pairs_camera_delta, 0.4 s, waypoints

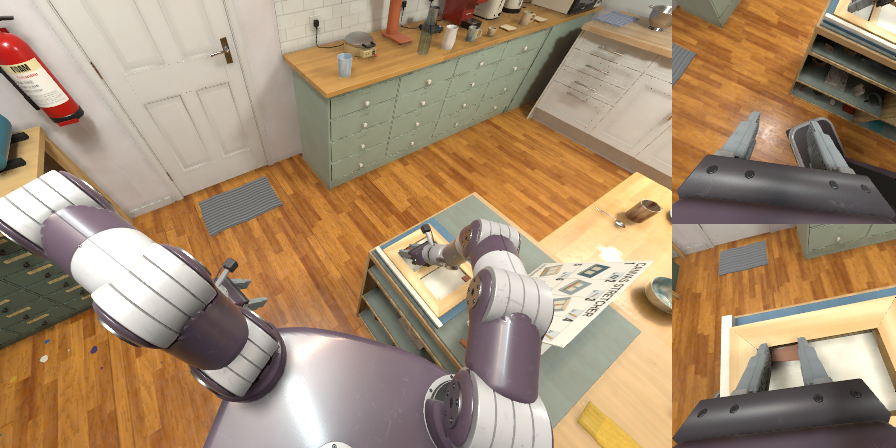R 274 100 1015, -34 0 94, 86 -42 31, 39. L -230 192 741, 39 14 91, 73 56 -40, 66. Base. Camera 925, 0 -59 -81

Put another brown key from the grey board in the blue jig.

R: position x=-1 y=-1 z=-1 grip=+15 | L: position x=+0 y=+0 z=+0 | base forward=+0 left=+0 turn_left=+0.0
